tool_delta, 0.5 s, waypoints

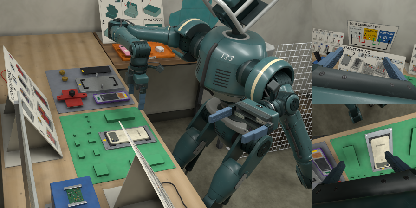R -8 730 1243, 0 100 0, 37 0 -93, 110. L 234 506 756, -83 11 -55, -53 13 83, 110. Base. Camera 862, 5 51 86, 100 -10 0

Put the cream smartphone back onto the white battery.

done
